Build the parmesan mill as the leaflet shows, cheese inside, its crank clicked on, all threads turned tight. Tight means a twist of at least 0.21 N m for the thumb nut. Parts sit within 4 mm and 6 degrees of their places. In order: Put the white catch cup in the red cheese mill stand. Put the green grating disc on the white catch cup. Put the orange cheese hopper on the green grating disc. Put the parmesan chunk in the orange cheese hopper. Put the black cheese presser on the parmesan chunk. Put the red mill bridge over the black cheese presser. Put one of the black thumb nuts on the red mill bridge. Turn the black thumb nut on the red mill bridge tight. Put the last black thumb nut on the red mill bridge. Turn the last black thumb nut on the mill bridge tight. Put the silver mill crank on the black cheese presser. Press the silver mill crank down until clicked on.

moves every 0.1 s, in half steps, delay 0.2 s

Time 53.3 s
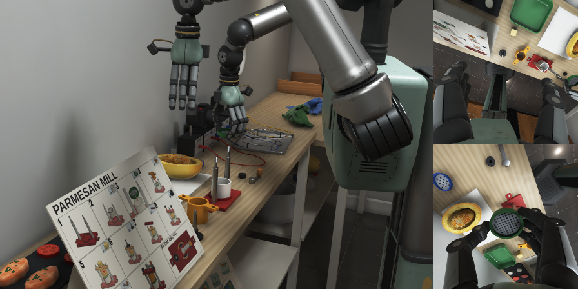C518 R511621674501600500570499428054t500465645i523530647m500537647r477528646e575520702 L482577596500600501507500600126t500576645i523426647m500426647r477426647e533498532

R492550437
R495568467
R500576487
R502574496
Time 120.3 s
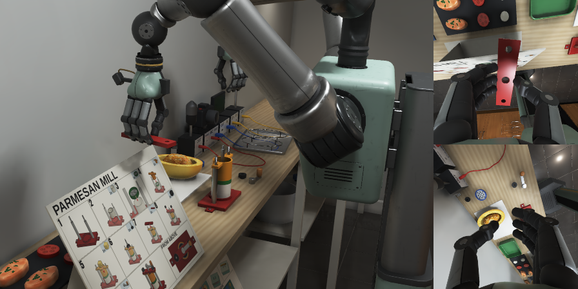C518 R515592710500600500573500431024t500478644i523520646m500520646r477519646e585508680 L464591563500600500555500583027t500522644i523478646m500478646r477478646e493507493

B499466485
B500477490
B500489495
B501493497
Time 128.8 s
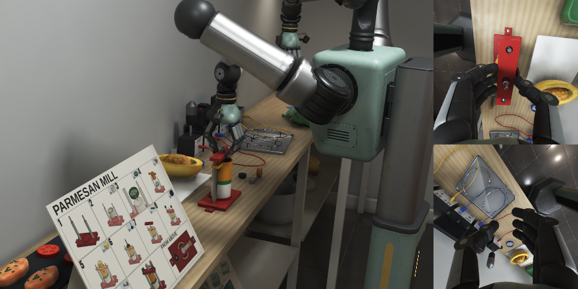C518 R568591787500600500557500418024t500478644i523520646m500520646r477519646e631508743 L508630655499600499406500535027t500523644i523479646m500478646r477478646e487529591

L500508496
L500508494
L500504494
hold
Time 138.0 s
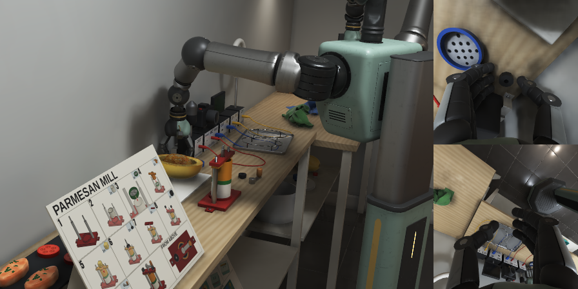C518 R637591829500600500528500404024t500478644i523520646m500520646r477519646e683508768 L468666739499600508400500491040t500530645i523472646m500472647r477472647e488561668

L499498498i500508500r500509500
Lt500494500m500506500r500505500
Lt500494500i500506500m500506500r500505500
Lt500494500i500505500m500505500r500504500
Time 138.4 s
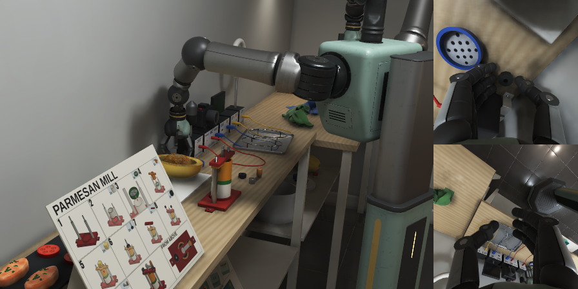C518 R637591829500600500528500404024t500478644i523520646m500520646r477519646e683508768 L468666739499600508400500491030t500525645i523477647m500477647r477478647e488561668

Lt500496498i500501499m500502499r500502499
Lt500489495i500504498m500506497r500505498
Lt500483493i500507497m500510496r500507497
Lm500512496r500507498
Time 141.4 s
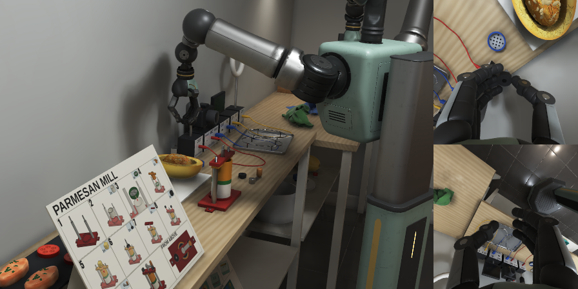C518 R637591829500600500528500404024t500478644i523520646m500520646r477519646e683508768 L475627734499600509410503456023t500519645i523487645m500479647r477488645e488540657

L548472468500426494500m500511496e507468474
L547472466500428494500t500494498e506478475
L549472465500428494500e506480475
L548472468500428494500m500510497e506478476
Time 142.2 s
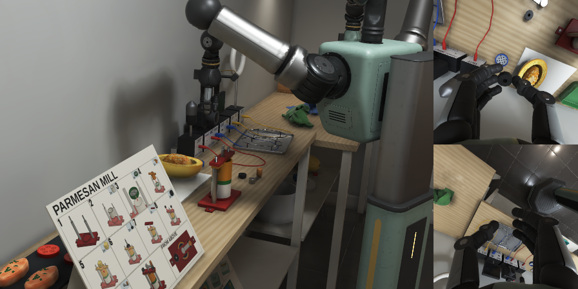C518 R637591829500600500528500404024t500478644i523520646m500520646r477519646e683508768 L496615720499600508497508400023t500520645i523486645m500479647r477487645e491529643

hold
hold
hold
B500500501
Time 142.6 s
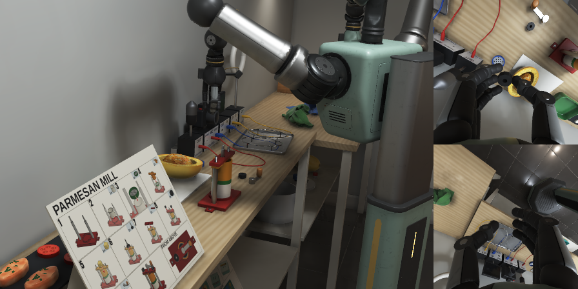C518 R637591829500600500528500404024t500478644i523520646m500520646r477519646e683508768 L499614719499600508511508401023t500520645i523486645m500479647r477488645e492527641

Lt500494498r500499500 B497499510
B493498526
B489498542
B485497554
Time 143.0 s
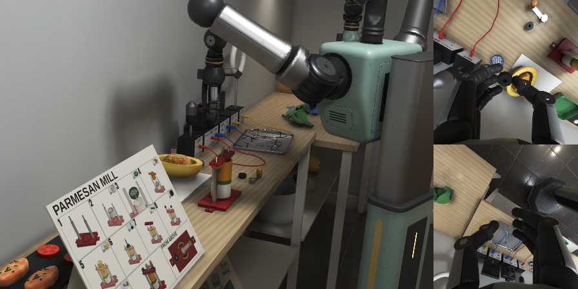C518 R634591829500600500530500405024t500478644i523520646m500520646r477519646e682508768 L498614716499600508513508401023t500520645i523486645m500479647r477487645e492527639

L500498492 B483496560
Lt500493498r500501500 B484496561
B486497555
B489498542
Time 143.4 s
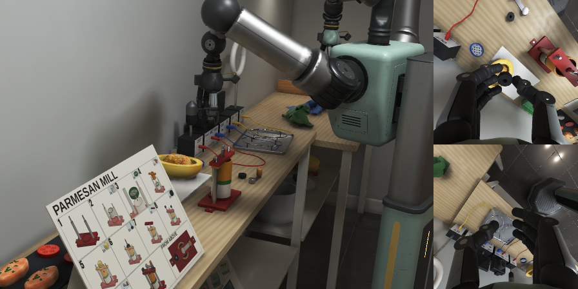C518 R611591824500600500546500411024t500478644i523520646m500520646r477519646e670508773 L496614690498600508530508405023t500520645i523486645m500479647r477487645e502527616

B493499527
hold
hold
hold
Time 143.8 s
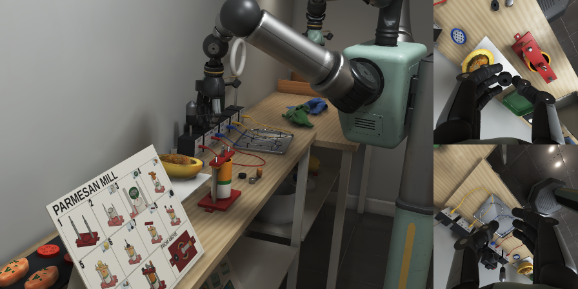C518 R596591819500600500555500417024t500478644i523520646m500520646r477519646e658508775 L497614673497600508540509409023t500520645i523486645m500479647r477488645e514527597

Lt500494498r500499500
hold
hold
hold
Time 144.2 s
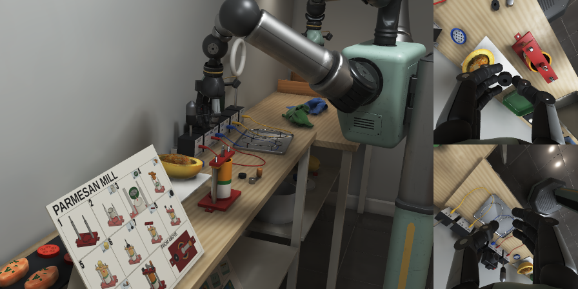C518 R597591820500600500555500417024t500478644i523520646m500520646r477519646e658508775 L497614674497600508540508409023t500520645i523486645m500479647r477487645e514527597

Lt500493498
hold
hold
L514500491498494500500
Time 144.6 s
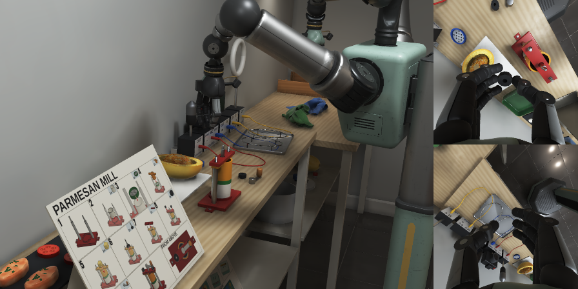C518 R597591820500600500555500417024t500478644i523520646m500520646r477519646e658508775 L497614674497600508540508409023t500520645i523486645m500479647r477487645e514527597

L525502487498488498500
L539504480496482496500
L551508473494476496500e506490498
L553510473494472496500e512480499
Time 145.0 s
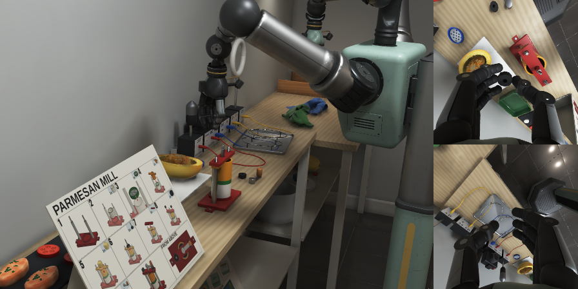C518 R597591820500600500555500417024t500478644i523520646m500520646r477519646e658508775 L501614673497600506546507411023t500520645i523486645m500479647r477487645e514527597

L549510475494472496500e508486502
L537512482496472496500
L521512489498472498500
L510510493498478498500
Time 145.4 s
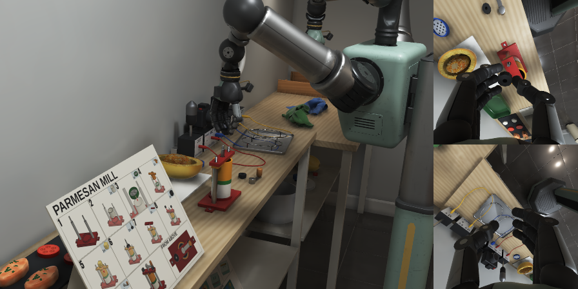C518 R597591820500600500555500417024t500478644i523520646m500520646r477519646e658508775 L512617667499600501563501422023t500520645i523486645m500479647r477487645e515524595

L504508498500486500500
L502504498500494500500
hold
hold
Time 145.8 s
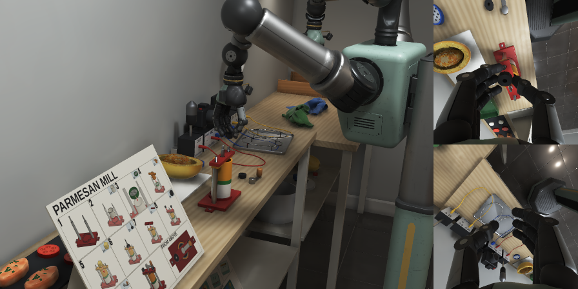C518 R597591820500600500555500417024t500478644i523520646m500520646r477519646e658508775 L513619667500600500574500432023t500520645i523486645m500479647r477487645e514526596

hold
L500504500500494500500
L500510502500490500500
L500516502502486502500
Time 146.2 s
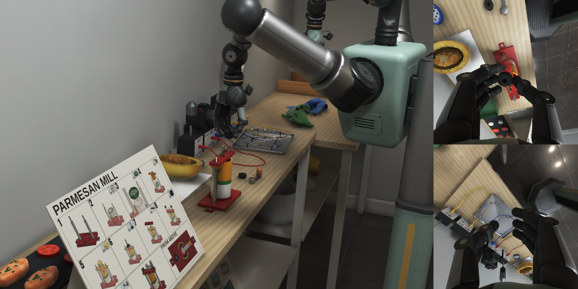C518 R597591820500600500555500417024t500478644i523520646m500520646r477519646e658508775 L513619667500600500574500433023t500520645i523486645m500479647r477487645e514526596

L502520502502482502500
L502518500502484500500
L502512500500488500500
L502506500
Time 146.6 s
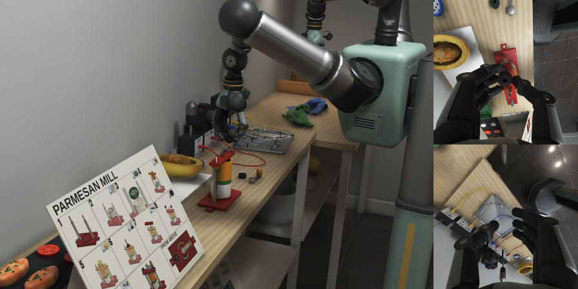C518 R597591820500600500555500417024t500478644i523520646m500520646r477519646e658508775 L513623668500600500581501442023t500520645i523486645m500479647r477487645e513528597

hold
hold
hold
L500502496
L500506496502500502500
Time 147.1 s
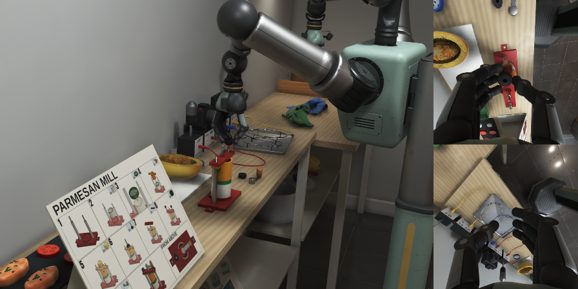C518 R597591820500600500555500417024t500478644i523520646m500520646r477519646e658508775 L513624668500600500584500445023t500520645i523486645m500479647r477487645e512529598

L500508496
L500508498
L502508498
L502508498
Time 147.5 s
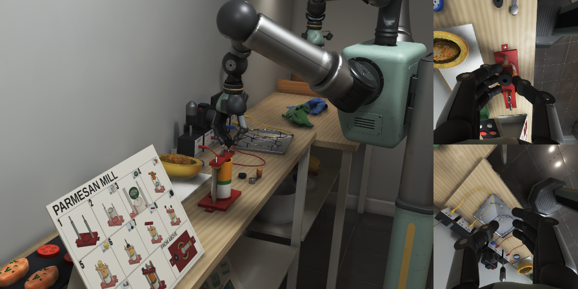C518 R597591820500600500555500417024t500478644i523520646m500520646r477519646e658508775 L513626668499600501584501445023t500520645i523486645m500479647r477487645e512530597

L502508498
L500508498e500500506
L502508498
L502508498
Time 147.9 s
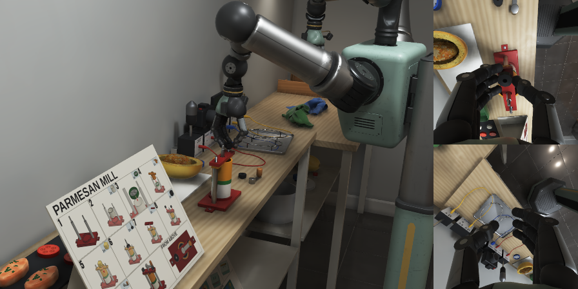C518 R597591820500600500555500417024t500478644i523520646m500520646r477519646e658508775 L513628668499600501584501445023t500520645i523486645m500479647r477487645e511531598

L500506498
L500500498
hold
hold
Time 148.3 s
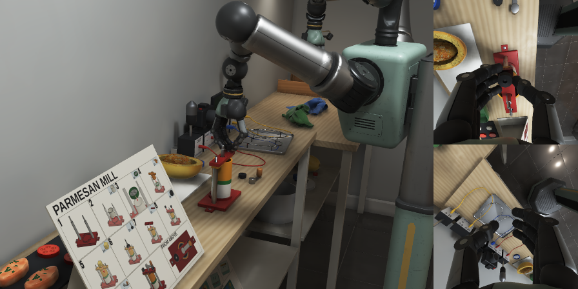C518 R597591820500600500555500417024t500478644i523520646m500520646r477519646e658508775 L513629668499600501584502445022t500520645i523486645m500480647r477487645e511531598

hold
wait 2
L500500498500506500500
L500500498500532500500
L502500498500564500500
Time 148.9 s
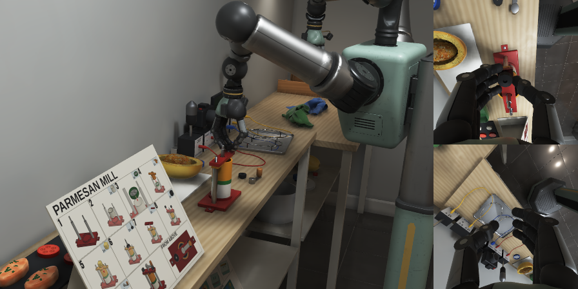C518 R597591820500600500555500417024t500478644i523520646m500520646r477519646e658508775 L513629668499600501584502445022t500520645i523486645m500480647r477487645e511531598

L502500498500592500500e504490506
L500500498498608500500
L502500498498614500500
L502500500500614500500e506488508
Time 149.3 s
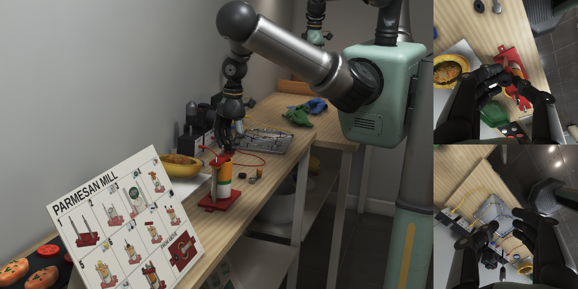C518 R597591820500600500555500417024t500478644i523520646m500520646r477519646e658508775 L513629668499600501552501415022t500520645i523486645m500480647r477487645e512530598

L502500500500614500500
L502500500500614500500
L502500500498616500500
L502500500498616502500e496506504
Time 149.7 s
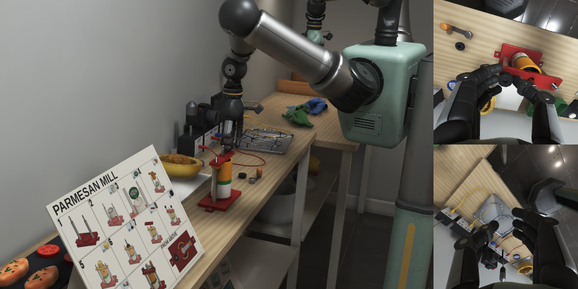C518 R597591820500600500555500417024t500478644i523520646m500520646r477519646e658508775 L513629668499600501469500405022t500520646i523486645m500480647r477487645e513527599

L504500500500616500500
L504500500500614500500e502494504
L504500500500616500500t500491497m500507498e500496504
L504500500498616500500e494510500
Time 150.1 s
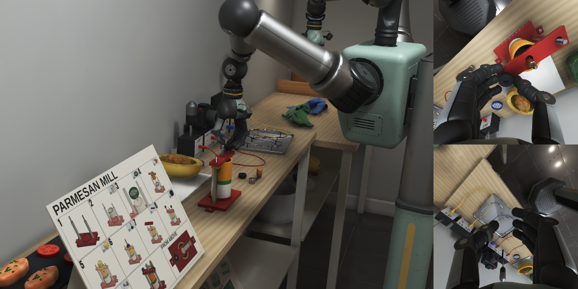C518 R597591820500600500555500417024t500478644i523520646m500520646r477519646e658509775 L513629668499600501407499463022t500521646i523486645m500481646r477487645e513527599

L504500500498616500500
L504500500500614500500
L506500498500616500500e504490504
L506500498498616500500e496504502
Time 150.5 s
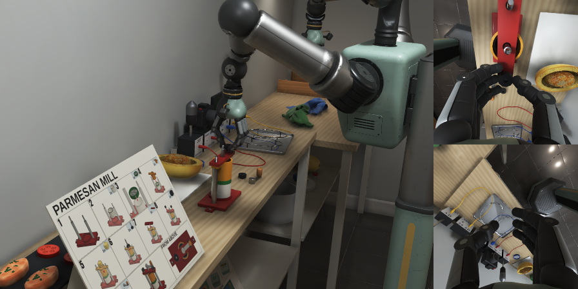C518 R597591820500600500555500417024t500478644i523520646m500520646r477519646e658509775 L513629668499600501412498548022t500521645i523486645m500481647r477487645e513527599

L506500498498616500500t500490497i500501500m500509498r500501500
L506500498500616500500
L504498498500616500500
L504500496498616500500t500492497m500509497
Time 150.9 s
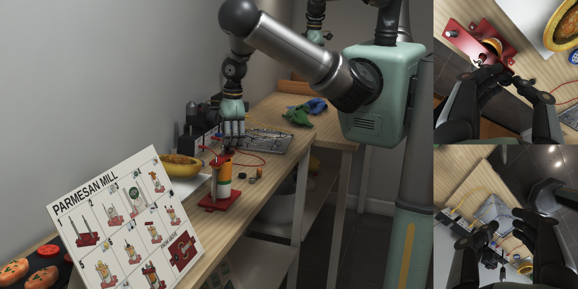C518 R597591820500600500555500417024t500478644i523520646m500520646r477519646e658508775 L513629668499600501480499598022t500520645i523486645m500480647r477487645e513528599

L504500496498616500500t500494498i500499500m500508498e494508500
L504500496500614500500t500495498r500499500
L502500496500614500500t500496499m500508498
L502498496500610500500
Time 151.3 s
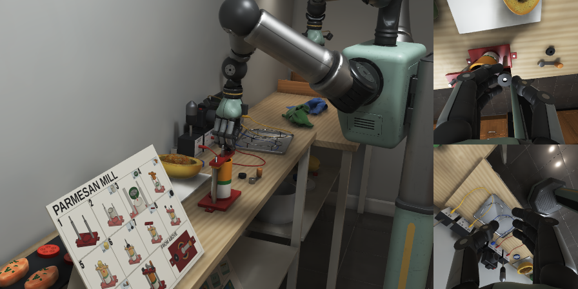C518 R597591820500600500555500417024t500478644i523520646m500520646r477519646e658508775 L513629668499600501563500577022t500519645i523487645m500479647r477488645e513527599

L502498496500582500500m500509497e506488506
L502500496500556500500t500495498
L502500498500542500500r500499501
L502500498500540500500t500497499i500498501m500507498r500498501
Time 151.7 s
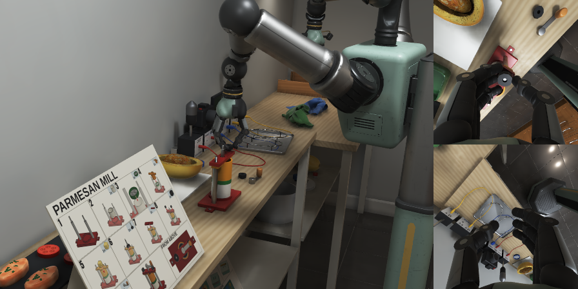C518 R597591820500600500555500417024t500478644i523520646m500520646r477519646e658508775 L513629668499600501599501512023t500520645i523486645m500479647r477487645e514526599

L502500498500540500500e515474515
L502500498500534500500e538436532
L502498498500518500500
Le513484511
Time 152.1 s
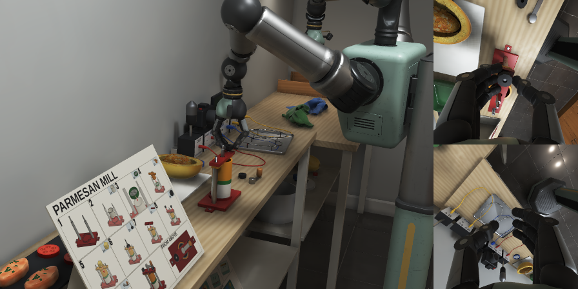C518 R597591820500600500555500417024t500478644i523520646m500520646r477519646e658508775 L513629668499600501598501480023t500520645i523485646m500479647r477485646e515523600

L502500496500500500500t500496499
L502498496i500501500m500508498r500501500
Li500499500m500507499r500499500
Lt500507503i500483504m500496502r500486503
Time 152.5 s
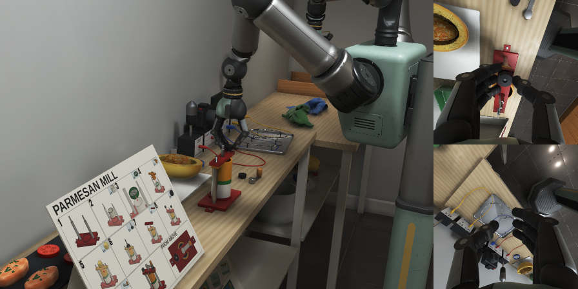C518 R597591820500600500555500417024t500478644i523520646m500520646r477519646e658509775 L513629668499600501596501472023t500520645i523484646m500479647r477485646e520516603

Lt500528506i500451503m500480504r500461505
Lt500542504i500428490m500462503r500435496
Lt500547497i500439484m500458498r500429481
Lt500535494i500465485m500469496r500450479
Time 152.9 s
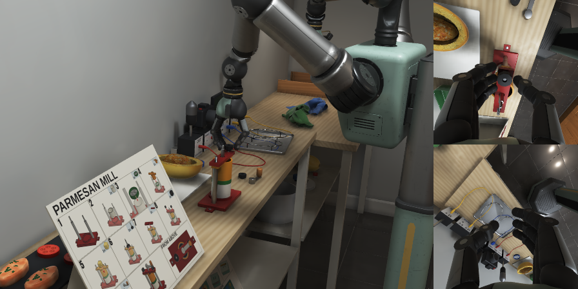C518 R597591820500600500555500417024t500478644i523520646m500520646r477519646e658508775 L513629668499600501596501472036t500527648i523466651m500474649r477471650e520516603

Li500485491m500480495
Li500489492r500490492
Li500491493
Lt500500499m500502500
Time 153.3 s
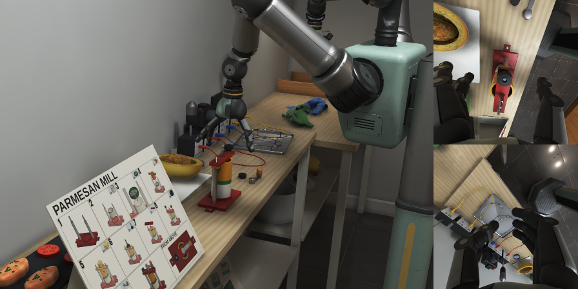C518 R597591820500600500555500417024t500478644i523520646m500520646r477519646e658508775 L513629668499600501596501472122t500571647i523407636m500431648r477402633e520516603

Lt500495499m500506500
Lt500492499m500509500
Lt500490499i500499499m500510499
Lt500490500m500511500
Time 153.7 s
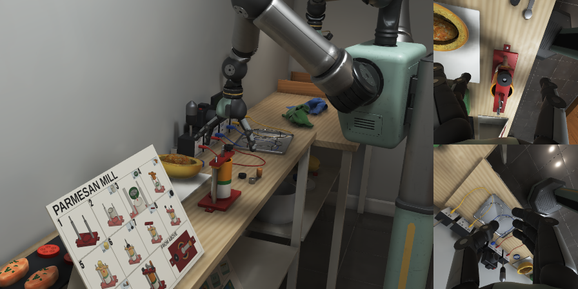C518 R597591820500600500555500417024t500478644i523520646m500520646r477519646e658508775 L513629668499600501596501472124t500572646i523398630m500430647r477398629e520516603

Lt500491500m500511500
Lt500493500m500511500
Lt500494500m500511500
Lt500494500m500511500
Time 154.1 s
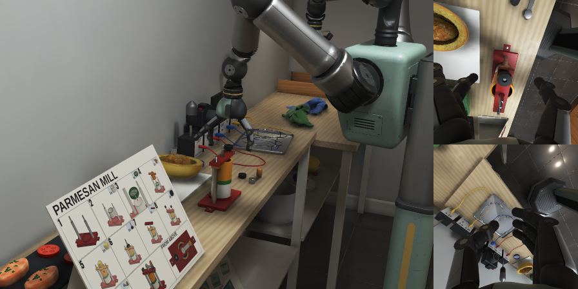C518 R597591820500600500555500417024t500478644i523520646m500520646r477519646e658508775 L513629668499600501596501472100t500561645i523398629m500443647r477398629e520516603

Lt500493499m500511500
Lt500492499m500512500
Lt500491500m500512500
Lt500491500m500512500
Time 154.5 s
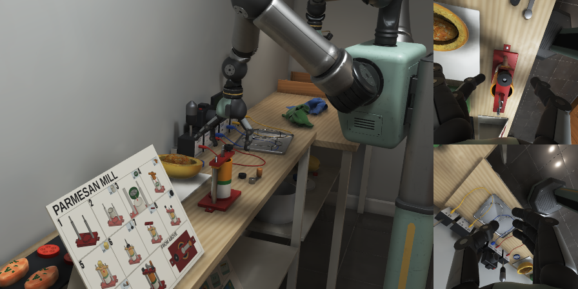C518 R597591820500600500555500417024t500478644i523520646m500520646r477519646e658508775 L513629668499600501596501472080t500554645i523397629m500457647r477398629e520516603

Lt500491500m500512500
Lt500491500m500505500
Lt500491500m500505500
Lt500490500
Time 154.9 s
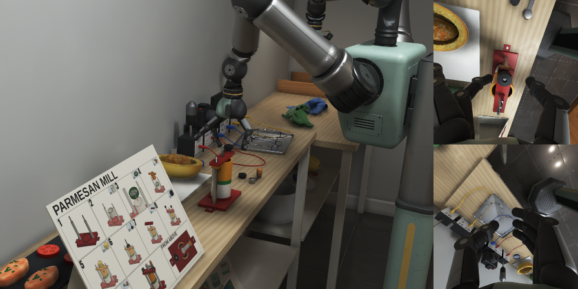C518 R597591820500600500555500417024t500478644i523520646m500520646r477519646e658508775 L513629668499600501596501472056t500545645i523397629m500471647r477398629e520516603

Lt500489500
Lt500495500m500502500
Lt500495499i500502502m500510498r500502501
Lt500498500i500500501m500500499r500499500
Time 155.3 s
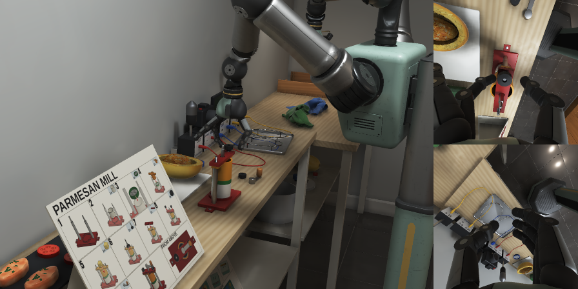C518 R597591820500600500555500417024t500478644i523520646m500520646r477519646e658508775 L513629668499600501596501472041t500534645i523397629m500475647r477398629e520516603

Lt500495500m500498500
Lt500495499i500501501m500507498r500499500
Lt500490497i500504503m500516495r500505504
Lt500499500i500502502m500497501r500501501
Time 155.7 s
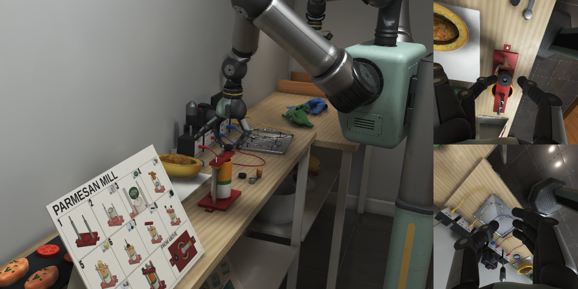C518 R597591820500600500555500417024t500478644i523520646m500520646r477519646e658508775 L513629668499600501596501472035t500530645i523398629m500477646r477398629e520516603

Lt500500501i500497497r500499499
Li500496496m500494501
hold
Li500496496m500499500
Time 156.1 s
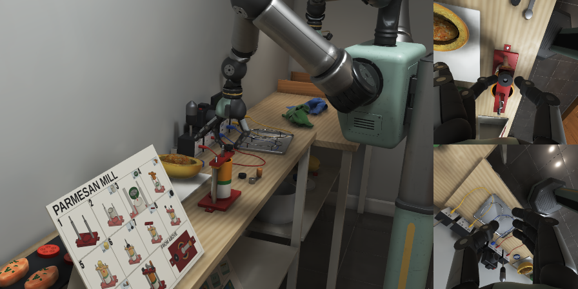C518 R597591820500600500555500417024t500478644i523520646m500520646r477519646e658508775 L513629668499600501596501472030t500525644i523402633m500477646r477399630e520516603

L500500498500498500500i500496496m500501500
L500500498500496500500i500496496e490514497
L500500498500478500500e477532487
L502498498502454500500e471544481
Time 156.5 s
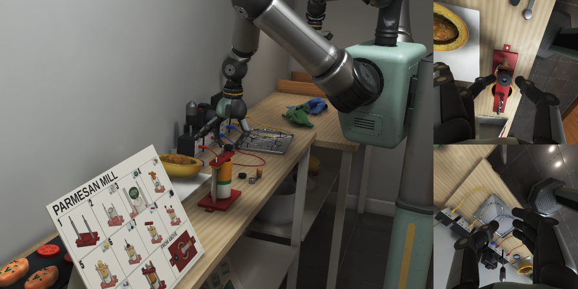C518 R597591820500600500555500417024t500478644i523520646m500520646r477519646e658509775 L513629668499600501596501473034t500526645i523402633m500475647r477398629e520516603

L502498498502426500500e469548482
L500500498502402500500i500493494
L500500498500388500500
L502498498500384500500i500496496
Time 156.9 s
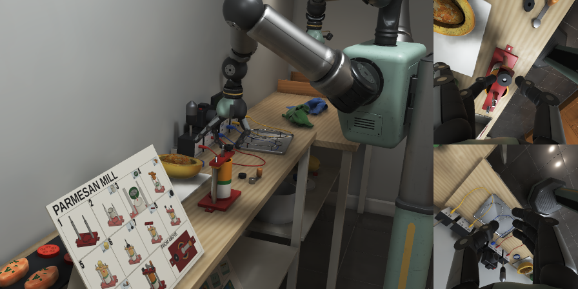C518 R597591820500600500555500417024t500478644i523520646m500520646r477519646e658508775 L513629668499600501600501506033t500526645i523402633m500476647r477398629e514524599

L502498498502384500500i500499499
L502498498502384500500
L502500498502386500500i500497497e494512502
L502500498502384500500i500497497
